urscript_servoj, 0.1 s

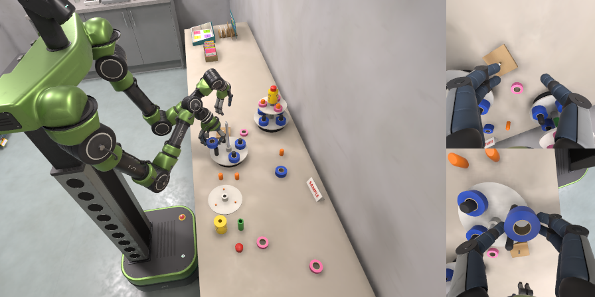R joints -49 16 109 -35 -103 -131, 436 101 131, -2 1 -100, -97 25 2, 48, tips 0 -32 145, 12 34 147, -12 33 147. L joints 10 11 117 -23 -94 -151, 528 342 132, 0 0 -100, 68 73 0, 67, tips 0 42 145, 12 -41 146, -12 -41 146. Torso joints 646. Base. Camera 439 -803 1044, 3 68 -73, 99 -13 -7
servoj([-0.8589, 0.2867, 1.9039, -0.6067, -1.7933, -2.2912]) # right
rq_move(158) # right
set_thumb([0.000, -0.032, 0.145]) # right
set_index([0.012, 0.034, 0.147]) # right
set_middle([-0.012, 0.033, 0.147]) # right
servoj([0.1699, 0.1950, 2.0344, -0.4022, -1.6346, -2.6404]) # left
rq_move(120) # left
set_thumb([0.000, 0.042, 0.145]) # left
set_index([0.012, -0.041, 0.146]) # left
set_middle([-0.012, -0.041, 0.146]) # left
set_torso([0.646])
set_base([0.000, 0.000, 0.0000])

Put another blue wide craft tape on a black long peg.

servoj([-0.8285, 0.2774, 1.8769, -0.5865, -1.7504, -2.2898]) # right
rq_move(189) # right
set_thumb([0.000, -0.021, 0.143]) # right
set_index([0.012, 0.025, 0.145]) # right
set_middle([-0.012, 0.024, 0.145]) # right
servoj([0.1707, 0.1939, 2.0365, -0.4016, -1.6351, -2.6413]) # left
set_thumb([0.000, 0.043, 0.145]) # left
set_base([0.000, 0.000, -0.0002])
